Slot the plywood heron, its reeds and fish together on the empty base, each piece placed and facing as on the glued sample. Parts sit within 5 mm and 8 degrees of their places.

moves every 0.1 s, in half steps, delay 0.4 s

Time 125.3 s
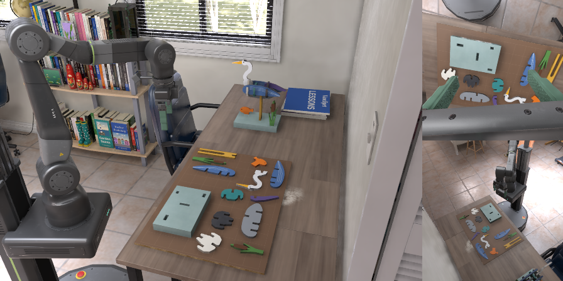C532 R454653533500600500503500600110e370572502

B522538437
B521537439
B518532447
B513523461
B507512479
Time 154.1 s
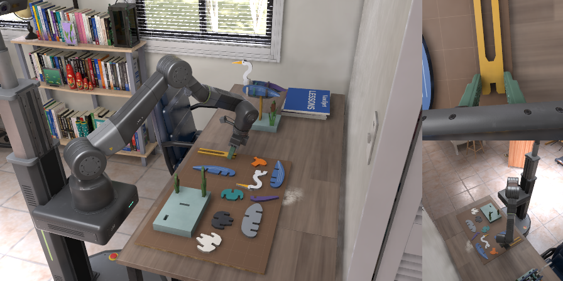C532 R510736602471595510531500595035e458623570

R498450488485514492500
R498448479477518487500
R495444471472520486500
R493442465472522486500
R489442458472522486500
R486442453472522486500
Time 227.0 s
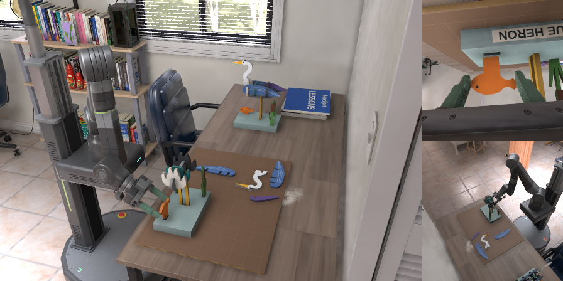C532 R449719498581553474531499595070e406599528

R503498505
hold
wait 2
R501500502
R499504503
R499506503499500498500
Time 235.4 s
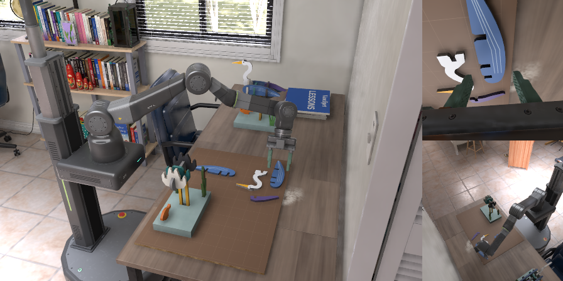C532 R556725560487591461595500469064e478641596

hold
R497512499
R497526499
R499534498
R499530498
R497526499
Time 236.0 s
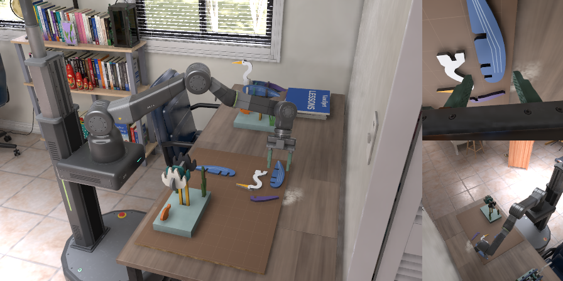C532 R556725560488591461595500469064e478640596

R497520499
R498514501
R498508501
R497504499
hold
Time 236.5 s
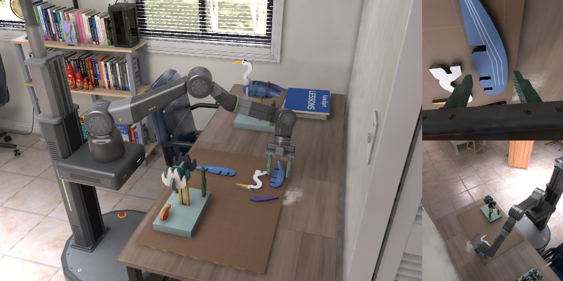C532 R556734559487591461595500469064e479644596

R499498498
R499498498500500500460
R497498499500500500460
R497498499502500499460
hold
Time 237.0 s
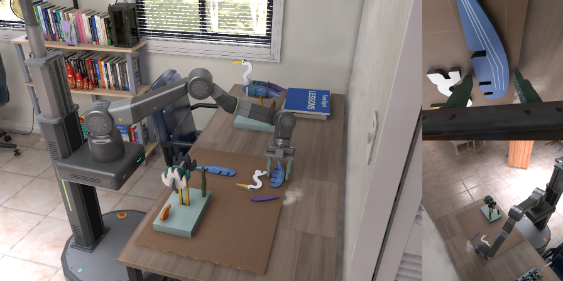C532 R556736560487591461595500469064e480646596

R497498499500500500460
R497498499500500500490
R498498501500500500490
R497498499500500500490
hold
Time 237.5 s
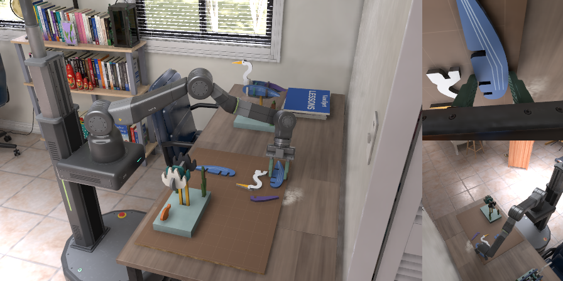C532 R556736559487591462595500469049e480646596

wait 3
R498480501503498496500
R497462499507494492500
R486442496514490483500
R473432492519486476500
R459420488521486471500
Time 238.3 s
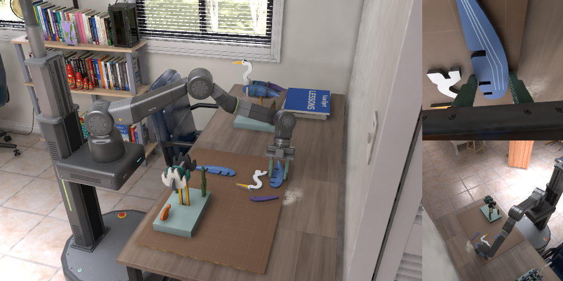C532 R556736560487591462595500469049e480646596

R450418484520488469500
R444416480517490468500
R439416479513492468500
R435418476509494466500
R431422473508496464500
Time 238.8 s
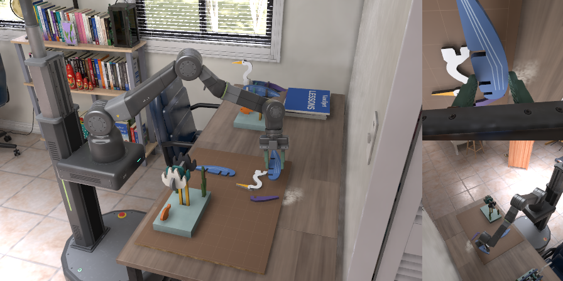C532 R551721558507596473597487478049e468621592

R427426469505500463500
R426430467503502464500
R423436466499504464500
R421440463497506465500
R417444460496508463500
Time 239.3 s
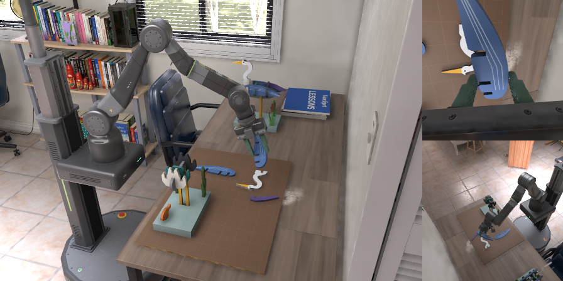C532 R535699552539591485589459482049e441593586

R416448459494510464500
R416454459491514466500
R416458457491516466500
R416464457489518467500
R416468454488518470500
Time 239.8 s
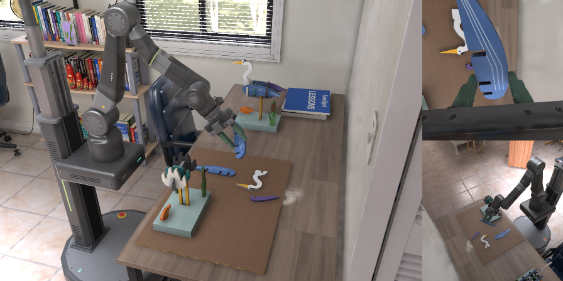C532 R514682542567573483570431479049e414578585

R420470452488520470500
R423474453487522471500
R424478457485522472500
R429482456483522473500
R435488455483522473500
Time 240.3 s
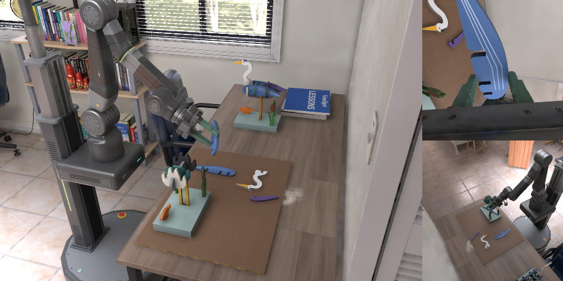C532 R492672531582547467542412478049e396573587

R445496457482522475500
R454504461479520477500
R466510466476518481500
R480518479485512490500
R493524490494506497500
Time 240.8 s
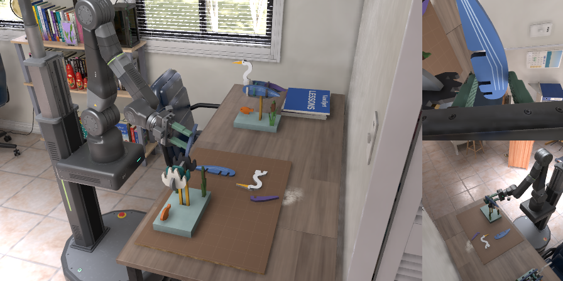C532 R472666519582519446514402485049e395574585

R496516497
hold
hold
hold
hold
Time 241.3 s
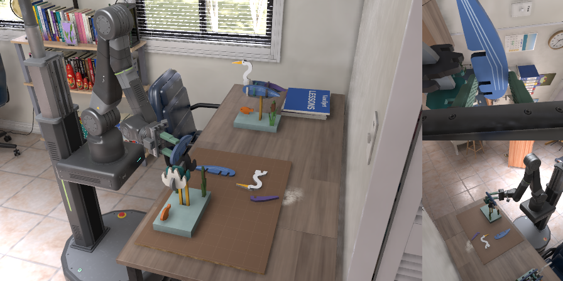C532 R464670512575501434500400499049e412580573

hold
R501500502
hold
R501500502
R499500503
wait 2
